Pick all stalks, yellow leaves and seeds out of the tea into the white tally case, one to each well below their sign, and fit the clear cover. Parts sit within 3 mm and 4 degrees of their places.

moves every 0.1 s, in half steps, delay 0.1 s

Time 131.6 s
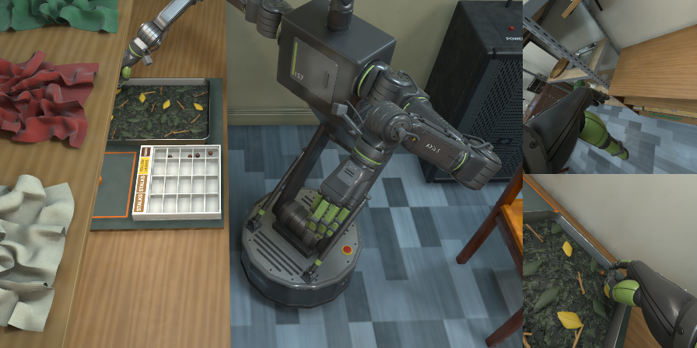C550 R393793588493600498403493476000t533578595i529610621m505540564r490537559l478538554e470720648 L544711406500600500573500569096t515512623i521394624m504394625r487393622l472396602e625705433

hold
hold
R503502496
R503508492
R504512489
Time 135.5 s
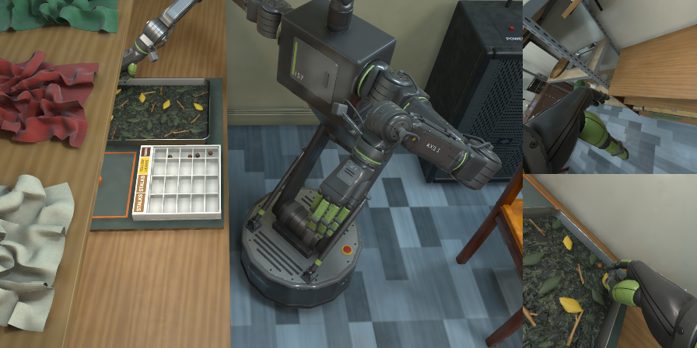C550 R398792592493600498403493477000t533578595i529610621m505540564r490537559l478538554e475720651 L544711406500600500573500569096t515512623i521394624m504394625r487393622l472396602e625705433

hold
hold
hold
hold
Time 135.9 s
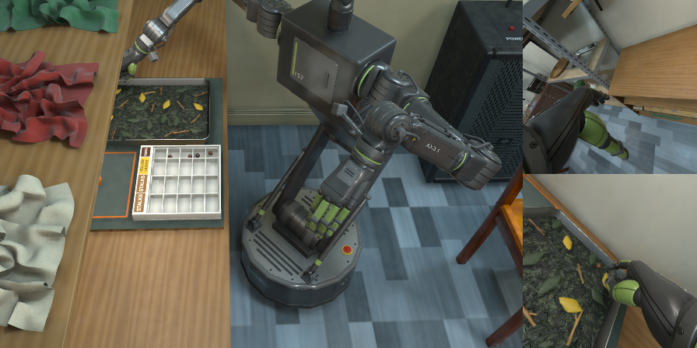C550 R398792592493600498403493477000t533578595i529610621m505540564r490537559l478538554e475720651 L544711406500600500573500569096t515512623i521394624m504394625r487393622l472396602e625705433

hold
hold
hold
hold
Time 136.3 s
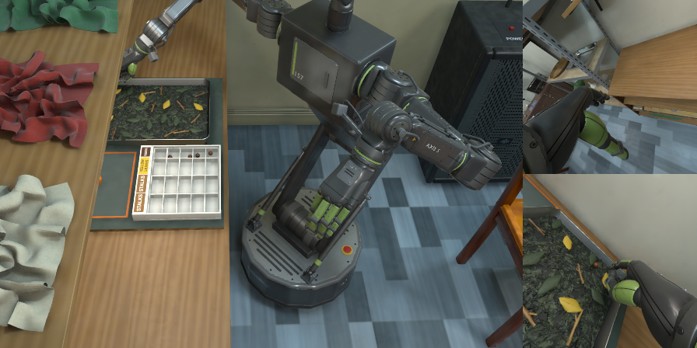C550 R398792592493600499403493477000t533578595i529610621m505540564r490537559l478538554e475720651 L544711406500600500573500569096t515512623i521394624m504394625r487393622l472396602e625705433

hold
R502492499
R502488499
R503486501
R503486501
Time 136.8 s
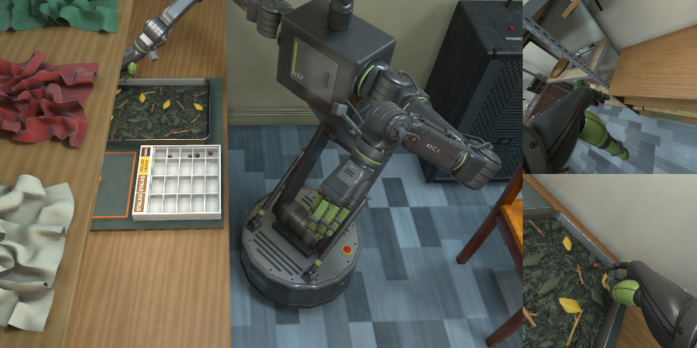C550 R398791592493600499403493477000t533578595i529610621m505540564r490537559l478538554e475720651 L544711406500600500573500569096t515512623i521394624m504394625r487393622l472396602e625705433

hold
hold
hold
Rt500498502i499500500
Rt499485515i496499501m500501502
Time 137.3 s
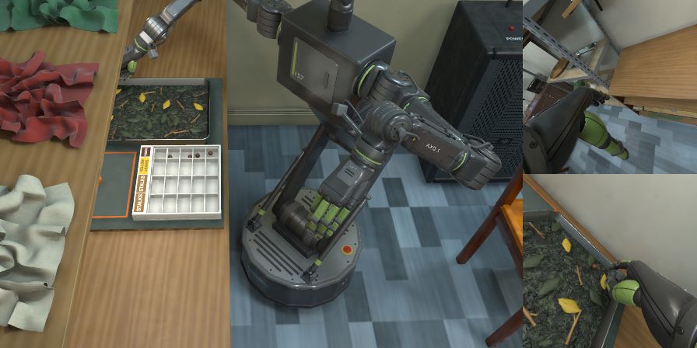C550 R398789592493600498403493477000t533578595i529610621m505540564r490537559l478538554e476720652 L544711406500600500573500569096t515512623i521394624m504394625r487393622l472396602e625705433

Rt493453531i491497502m501501505r500500501l500500501
Rt489427527i491496502m501502507r500502505
Rt486434514i492496502m501501506r500501505l501501504
Rt488454499i495498501m500502505
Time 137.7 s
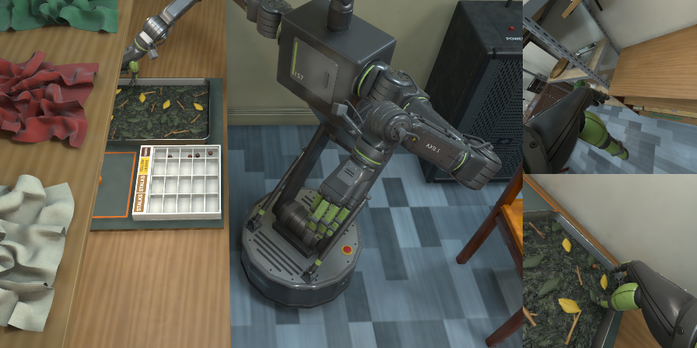C550 R398789592493600499403493477056t520503627i517607624m506542571r490539563l479538557e476720651 L544711406500600500573500569096t515512623i521394624m504394625r487393622l472396602e625705433

Rt493477495m500502504r500500502
Rt497489497r500501501
Ri499500500r500501501l500500501
R499498498500504500500t499514501i499489502r500501502
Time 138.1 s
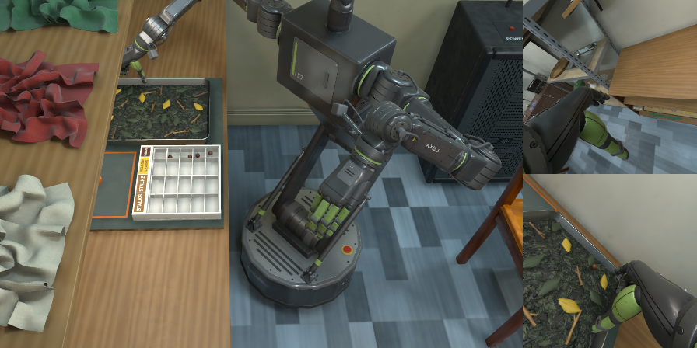C550 R398789592493600499403493477071t515488623i515605624m506544575r490539565l479539559e476720651 L544711406500600500573500569096t515512623i521394624m504394625r487393622l472396602e625705433

R497498495500512500500t500516501
R492498488500524500500t500513499i500488500
R487496482500536500500t500508493i500490493
R483496475499546498500t500511486i500490489
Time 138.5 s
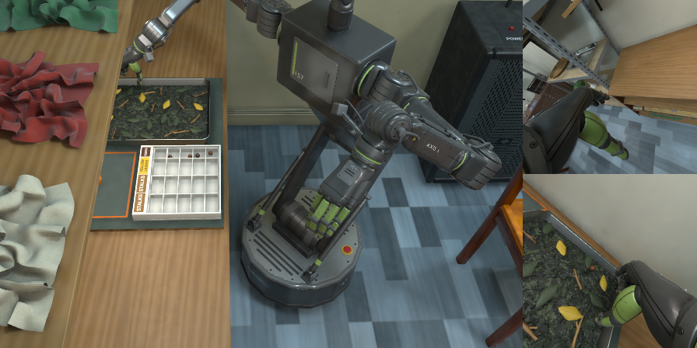C550 R396789590494600500400494494046t515505622i515589624m506544575r490540566l479539559e471720648 L544711406500600500573500569096t515512623i521394624m504394625r487393622l472396602e625705433

R479496470498556496500t501510485i501489484
R476496469498560496500t501511489i501490488
R478496468501562497500t501512495i501490494
R480504472501558497500i501490499e437490424
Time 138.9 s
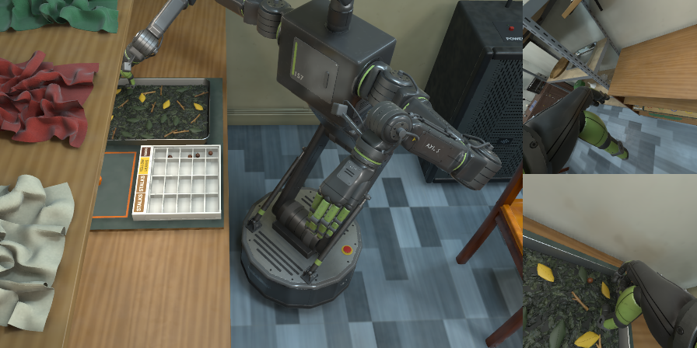C550 R391789583496600501407496537024t516520607i516575608m506544575r490540566l479539559e457718635 L544711406500600500573500569096t515512623i521394624m504394625r487393622l472396602e625705433

R483516475499552498500t501503499i501495500e444492425
R486524480497542499500t500499499i501495499e458496436
R491528486499530498500e471502449
R495520494500516500500t500502500i500498500e483502468
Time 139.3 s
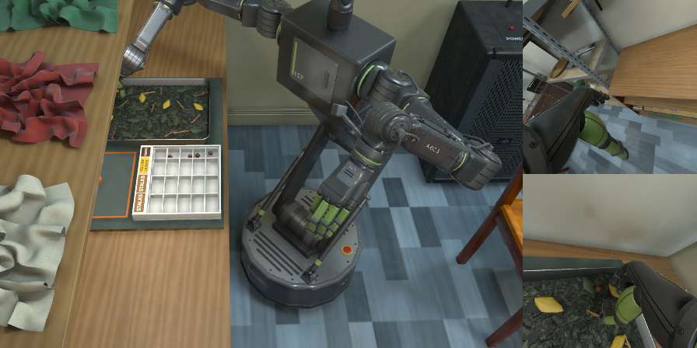C550 R388795578499600501425498566017t517523606i518567607m506544575r490540566l479539559e448717621 L544711406500600500573500569096t515512623i521394624m504394625r487393622l472396602e625705433

R499508498t501504500
Rt500501500
R503498501500500500500t500503499i501496498m500500499r500501499l500501499
Rt500501500i500499500r500501500l500501500
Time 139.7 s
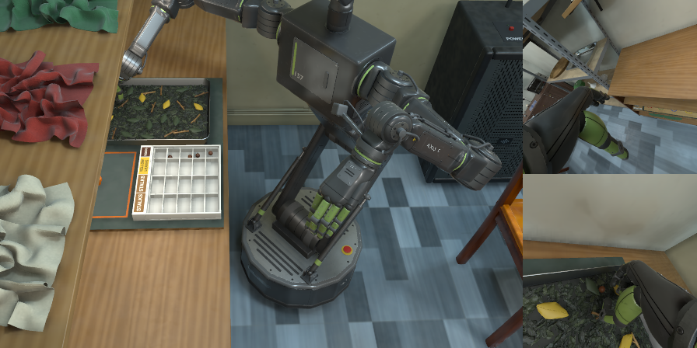C550 R387796578498600501425498566014t517526606i518566607m506544574r490540566l479539559e447717619 L544711406500600500573500569096t515512623i521394624m504394625r487393622l472396602e625705433

R498504501500508500500t500503499i500497499r500500499
R495514498500522500500t500500501i499502501r500500501
R490520494500530500500m500500501
R488522493500534500500
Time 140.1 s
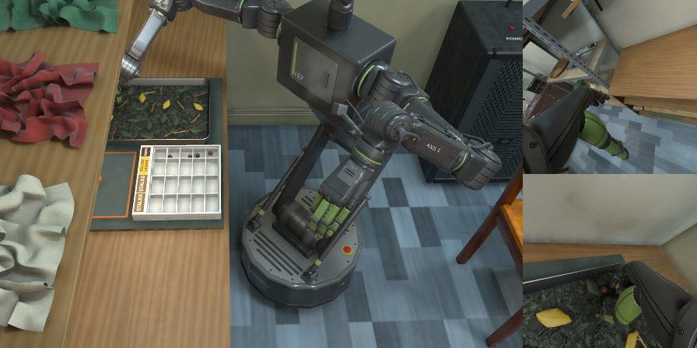C550 R386800577499600502438498578012t517528607i517566608m506544574r490540566l478540559e445719614 L544711406500600500573500569096t515512623i521394624m504394625r487393622l472396602e625705433

R492518497500528500500
hold
hold
hold
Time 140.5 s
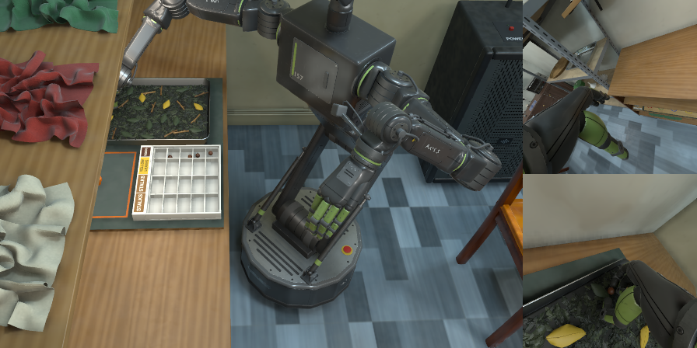C550 R385802577499600502445498584013t517527607i517567608m506544575r490540566l478540559e443720609 L544711406500600500573500569096t515512623i521394624m504394625r487393622l472396602e625705433

hold
R500498500
hold
R502502499
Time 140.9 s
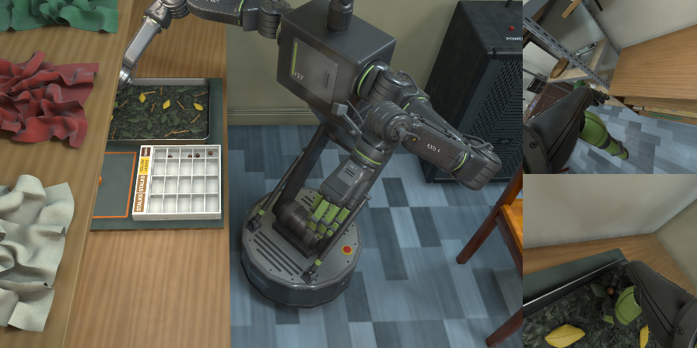C550 R385802577499600502445498583013t517527607i517567608m506544575r490540566l478540559e443720609 L544711406500600500573500569096t515512623i521394624m504394625r487393622l472396602e625705433

R501508502
R501496502
hold
R501498502
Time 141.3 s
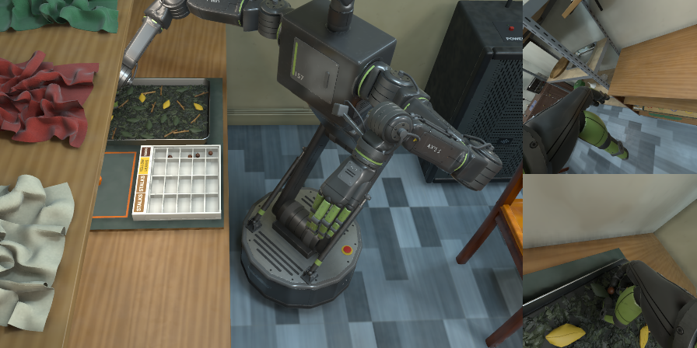C550 R385801577499600502445498583013t517527607i517567608m506544575r490540566l478540559e443720609 L544711406500600500573500569096t515512623i521394624m504394625r487393622l472396602e625705433

hold
hold
hold
hold
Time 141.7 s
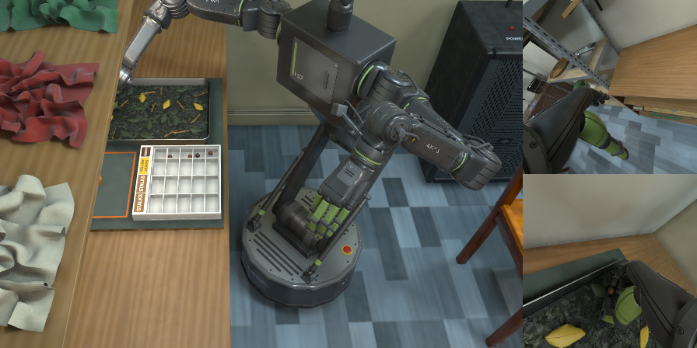C550 R385802577499600502445498583013t517527607i517567608m506544575r490540566l478540559e443720609 L544711406500600500573500569096t515512623i521394624m504394625r487393622l472396602e625705433

R501498502t501505500i501495500
Rt500505500
R501498502i501495500
Rt500502500i500495500
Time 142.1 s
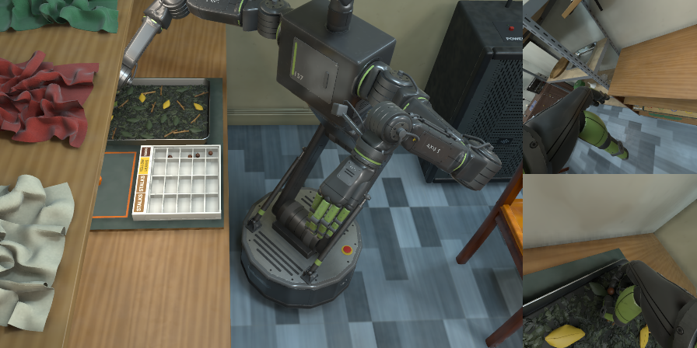C550 R385802577499600502445498583006t517532607i518562608m506544575r490540566l478540559e443720609 L544711406500600500573500569096t515512623i521394624m504394625r487393622l472396602e625705433

Ri500495500
Rt500502500i500496500
Rt500499499i500499499
Rt500501498i500498498m500500498r500500498l500500499
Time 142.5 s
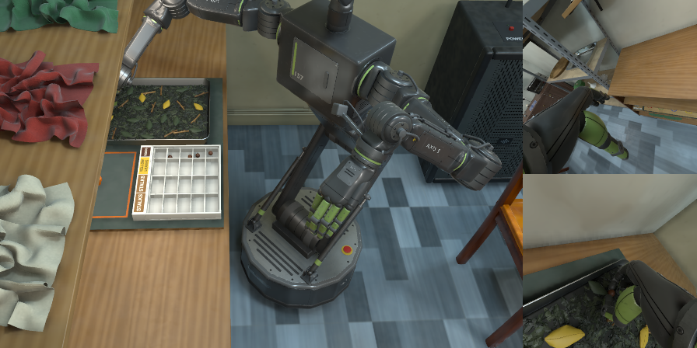C550 R385801577499600502445498583003t517532607i518558608m506544575r490540566l478540559e443720609 L544711406500600500573500569096t515512623i521394624m504394625r487393622l472396602e625705433

Rm500500497r500500497l500500498
Rt500502499i500498499m500500497l501500497
Rm500500497r500500497
Rt500501500m500500497l500500498
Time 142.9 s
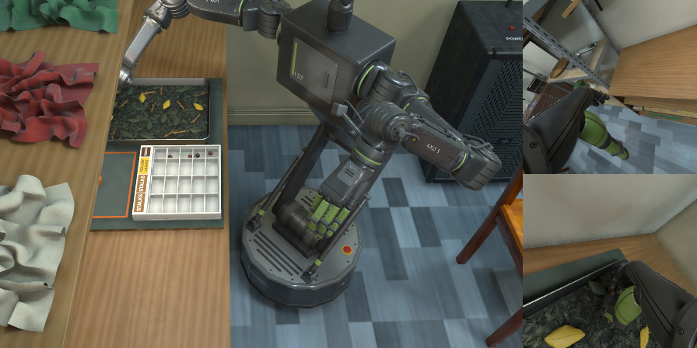C550 R385802577499600502445498583003t517533606i518558607m507544571r491540563l479540557e443720609 L544711406500600500573500569096t515512623i521394624m504394625r487393622l472396602e625705433

Rr499501498
R504494500m500500498
R511480490500494500500
R520464477500486500500
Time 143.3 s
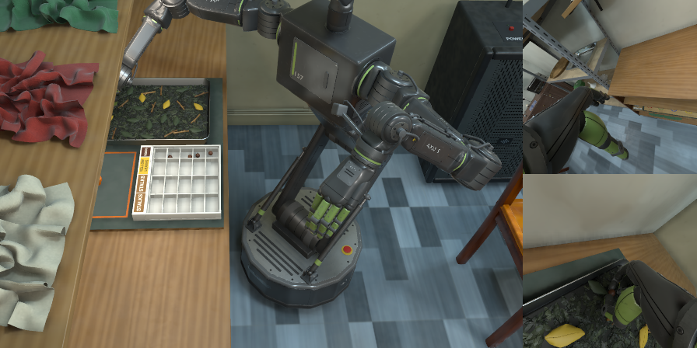C550 R385800576499600502443498582003t518533606i518558607m507544568r490541561l478540555e443719610 L544711406500600500573500569096t515512623i521394624m504394625r487393622l472396602e625705433

R539458457501474502500
R554462441504464503500
R566474424504454503500
R571490417504450503500
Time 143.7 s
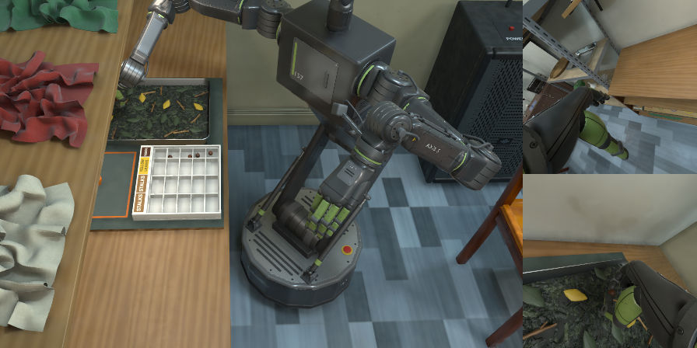C550 R396793564497600503424495565003t518533606i518558607m507544568r490541561l478540555e444717612 L544711406500600500573500569096t515512623i521394624m504394625r487393622l472396602e625705433

R577498415504448503500
R577500415504448503500e492496475
R575500416502448504500e488496466
R575498416502448504500e491498462
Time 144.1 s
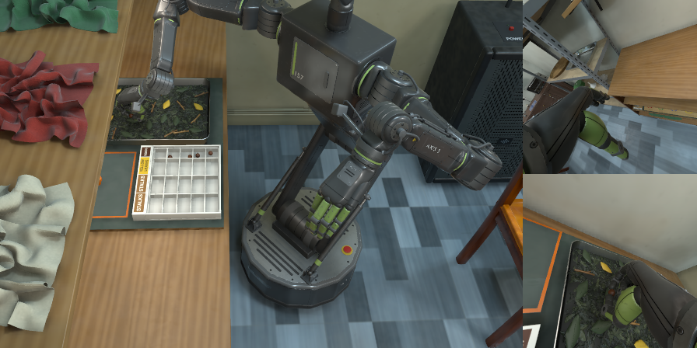C550 R412793545492600503405492531003t518533606i518558607m507544568r490541561l478540555e442716607 L544711406500600500573500569096t515512623i521394624m504394625r487393622l472396602e625704433

R575498416501448502500e490498456
R573500416501450502500e489498450
R566506424500454504500
R559514434500458504500
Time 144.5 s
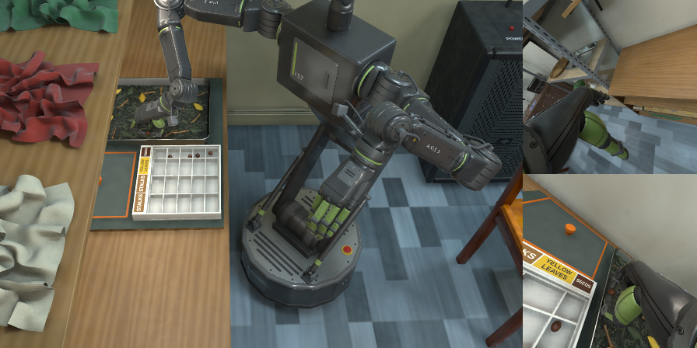C550 R429794525488599501401488490003t518533606i518558607m507544568r490541561l478540555e440717596 L544711405500600500573500569096t515512623i521394624m504394625r487393622l472396602e625705433

R544520453499468503500
R528520471498480501500
R513514490
R502508499
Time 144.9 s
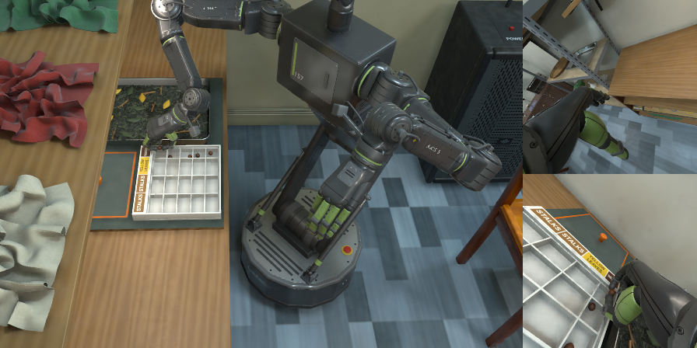C550 R434797519488599499403488477003t518533606i518558607m507544568r490541561l478540555e440719590 L544711405500600500573500569096t515512623i521394624m504394625r487393622l472396602e625705433

hold
R501502502
hold
hold
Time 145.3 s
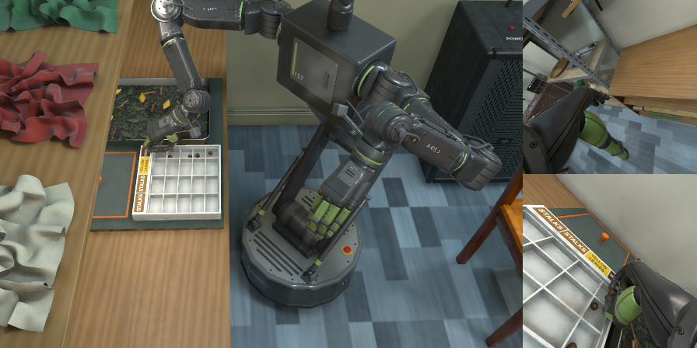C550 R434798519488599499403488478003t518533606i518558607m507544568r490541561l478540555e440719590 L544711405500600500573500569096t515512623i521394624m504394625r487393622l472396602e625705433

hold
hold
hold
R498498505
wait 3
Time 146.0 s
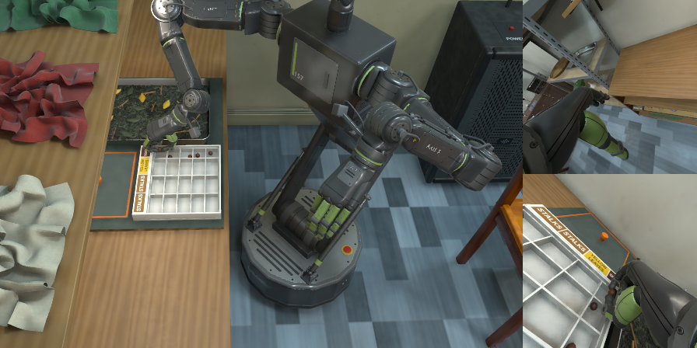C550 R434798519488599499403488478003t518533606i518558607m507544568r490541561l478540555e440719590 L544711406500600500573500569096t515512623i521394624m504394625r487393622l472396602e625705433

Ri500499500
Ri500499500
Rt500498501i500502500
Rt500495502i500504500
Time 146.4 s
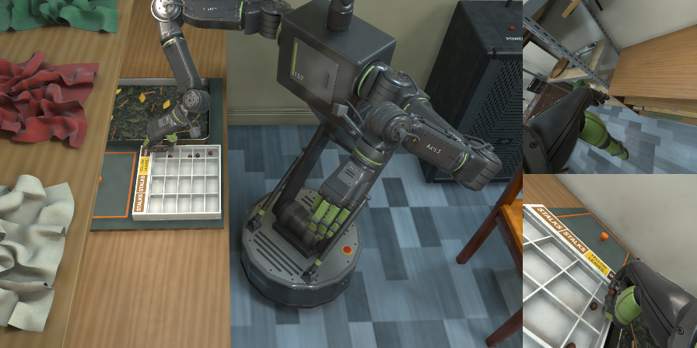C550 R434798519488599499403488478003t518533606i518559608m507544568r490541561l478540555e440719590 L544711405500600500573500569096t515512623i521394624m504394625r487393622l472396602e625705433

Rt499490501i499511499m500500502r500500501l500500501
Rm500500504r500500502l500500502
Rt500496500i499506500m500500504r500499503
Rt500500499m500500504r500499503l501500502
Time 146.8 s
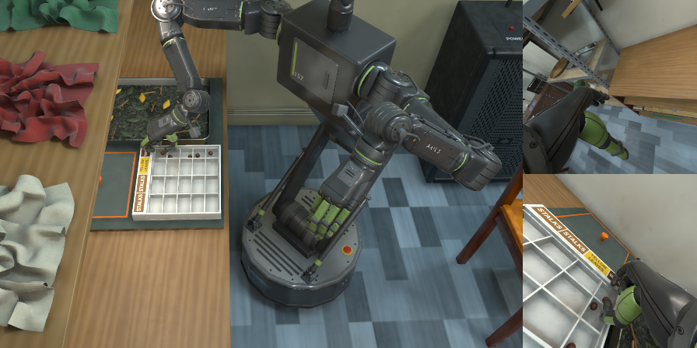C550 R434798519488599499403488478018t517524607i517569607m507544572r490541563l478540557e440719590 L544711406500600500573500569096t515512623i521394624m504394625r487393622l472396602e625705433

Rr500500502
Rr500500502l501500501
Rl500500501
hold
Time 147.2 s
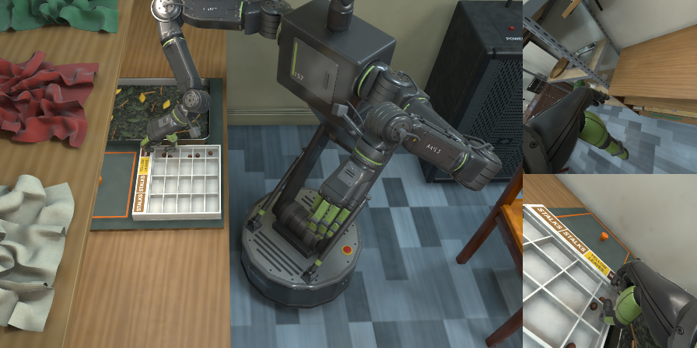C550 R434798519488599499403488478017t517524606i517570608m507544574r490540566l479540559e440719590 L544711406500600500573500569096t515512623i521394624m504394625r487393622l472396602e625705433

R501496502
R501492502
R501488502
R501484502
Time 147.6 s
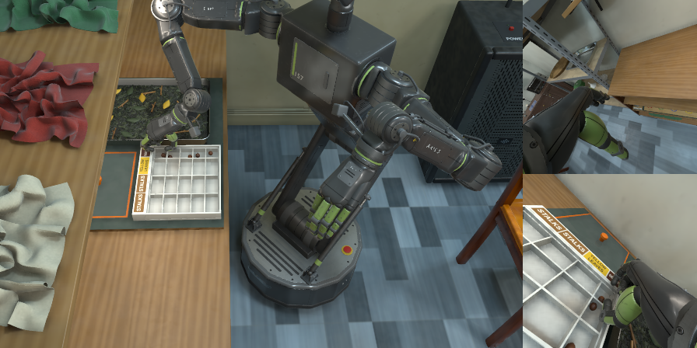C550 R434797519488599499403488478017t517525606i517570608m507544574r490540566l478540559e440719591 L544711406500600500573500569096t515512623i521394624m504394625r487393622l472396602e625705433

R498482510
R491486522500502500500
R480490543501506497500
R467490566500510496500
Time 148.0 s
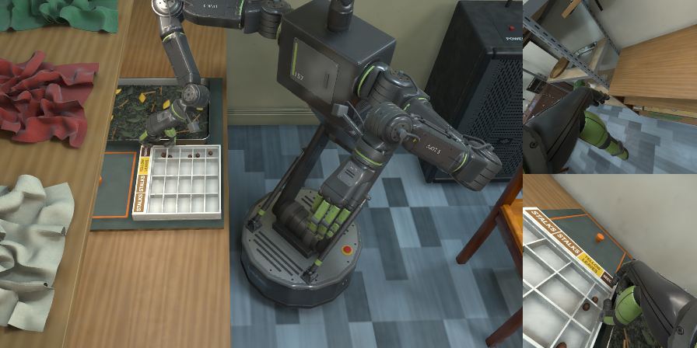C550 R432794524488599499403489480017t517525606i517570608m507544574r490540566l478540559e440717596 L544711405500600500573500569096t515512623i521394624m504394625r487393622l472396602e625705433

R458492589500514496500
R455496606500516496500
R453498615499516494500
R458498620499516494500
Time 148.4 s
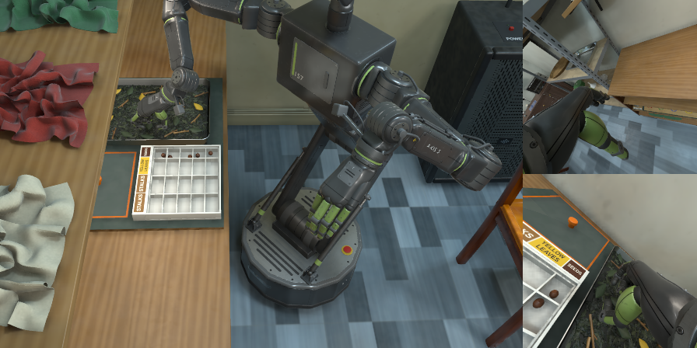C550 R422793545492600500401492491017t517525606i517570608m507544574r490540566l478540559e447717619 L544711406500600500573500569096t515512623i521394624m504394625r487393622l472396602e625705433

R464500624500518496500
R470500623500518496500
R477500615498516496500
R483504603498514496500
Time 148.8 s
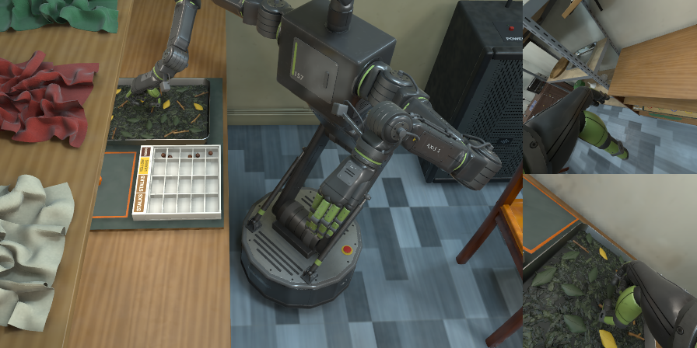C550 R415794574496600500400496505017t517525606i517570608m507544574r490540566l478540559e462719640 L544711406500600500573500569096t515512623i521394624m504394625r487393622l472396602e625705433

R487508584500512496500e556512548
R494510556501508497500
R497506530
R499502512500502500500
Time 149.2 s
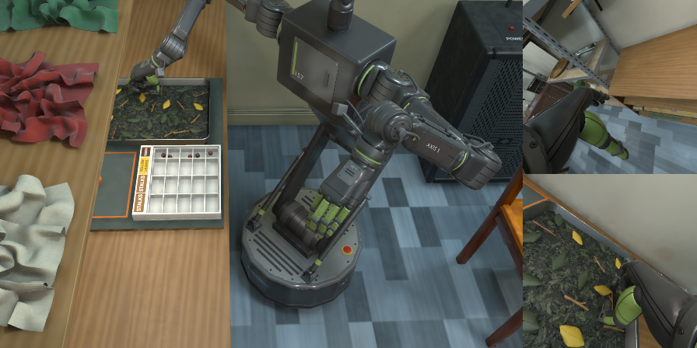C550 R413796585498600500400498510017t517525606i517570608m507544574r490540566l478540559e470721648 L544711406500600500573500569096t515512623i521394624m504394625r487393622l472396602e625705433

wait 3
R503498501
hold
hold
R502498499
hold
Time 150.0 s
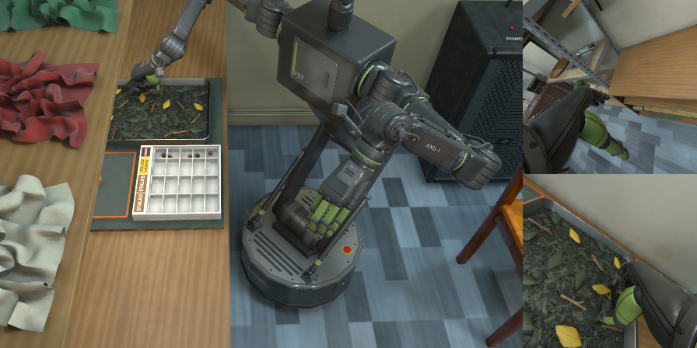C550 R413796585498600500401498510017t517525606i517570608m507544574r490540566l478540559e471721648 L544711406500600500573500569096t515512623i521394624m504394625r487393622l472396602e625705433

hold
R503498501
R502500499
R498508496500502500500
R494518492
R491524491500504500500
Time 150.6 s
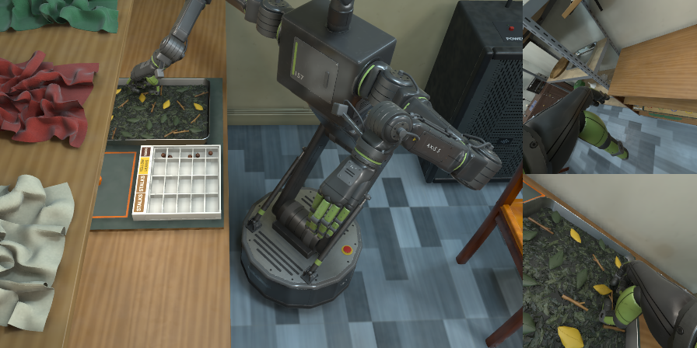C550 R412798584498600500401498511017t517525606i517570608m507544574r490540566l478540559e468721646 L544711406500600500573500569096t515512623i521394624m504394625r487393622l472396602e625705433

R491524491
R495514494500502500500
hold
hold
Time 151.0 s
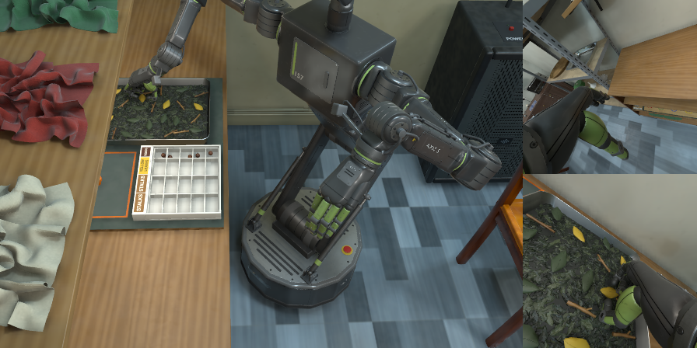C550 R411801583498600500401498513017t517525606i517569607m507544574r490540566l478540559e465720643 L544711406500600500573500569096t515512623i521394624m504394625r487393622l472396602e625705433

hold
Rt501504500i501495500
R503498501
Ri500495500
Rt500502500i500496500
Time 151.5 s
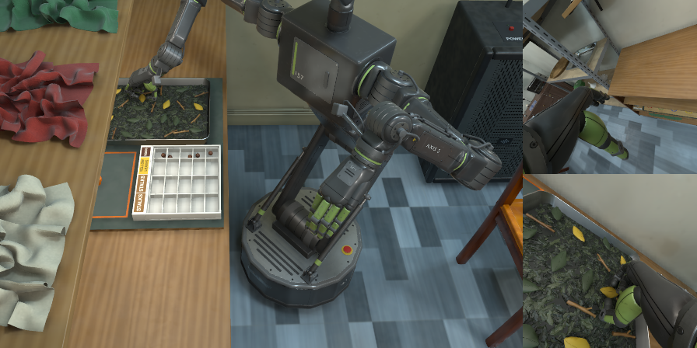C550 R411801583499600500401499513011t517528606i518565607m507544574r490540566l478540559e465720643 L544711406500600500573500569096t515512623i521394624m504394625r487393622l472396602e625705433

Rt500502500i500496500
Rt500502500
Rt500499500i500499500
Rt500501499i500498499m500500499r500500498l501500499
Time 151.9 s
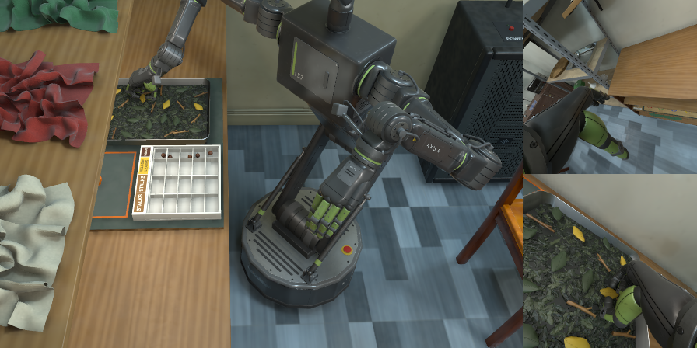C550 R411801583498600500401498513008t517529606i518562608m507544574r490540566l478540559e465720643 L544711406500600500573500569096t515512623i521394624m504394625r487393622l472396602e625705433

Rm500500497r500500497l501500498
Rt500502499i500498499l501500497
Rt500502500m500500497r500500497
Rm500500497
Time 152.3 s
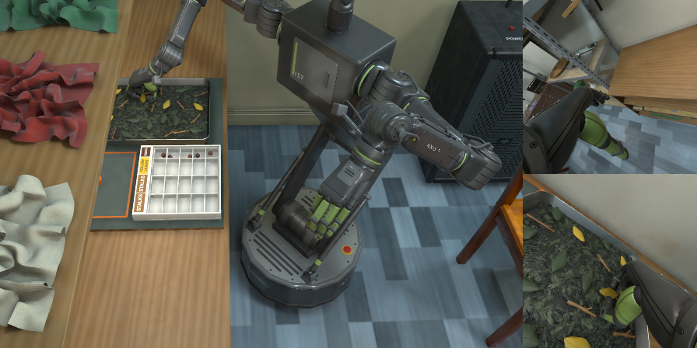C550 R411801583498600500401498513008t517530606i518562608m507544571r490540563l479540556e465720643 L544711406500600500573500569096t515512623i521394624m504394625r487393622l472396602e625705433

Rr500501498l500501499
hold
hold
hold
R511480490
